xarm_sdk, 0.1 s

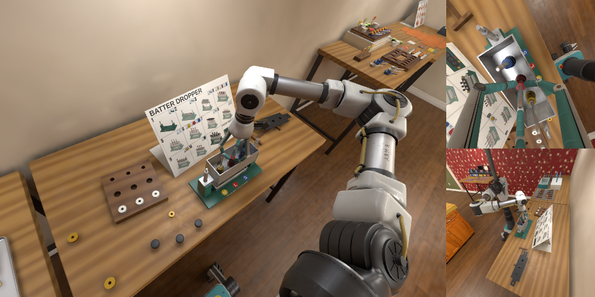R 433 -306 1016, 0 0 -100, -50 87 0, 16, tips 0 -14 199, 12 8 198, -12 6 200. Base. Camera 159 73 1627, 41 -48 -78, -63 -77 13
arm.set_servo_cartesian([433.1, -305.9, 1015.8, -180.0, 0.0, -150.1])
arm.set_gripper_position(76)
arm.move_thumb(0.0, -14.2, 199.1)
arm.move_index(12.2, 7.8, 198.4)
arm.move_middle(-12.4, 6.4, 199.6)
base.move(0.0, 0.0, 0.0)

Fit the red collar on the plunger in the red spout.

arm.set_servo_cartesian([432.8, -305.9, 1014.8, -179.9, 0.1, -150.1])
arm.set_gripper_position(9)
arm.move_thumb(0.0, -13.2, 199.1)
arm.move_index(12.2, 8.8, 198.4)
arm.move_middle(-12.4, 6.4, 200.6)
base.move(-0.1, 0.0, 0.0)
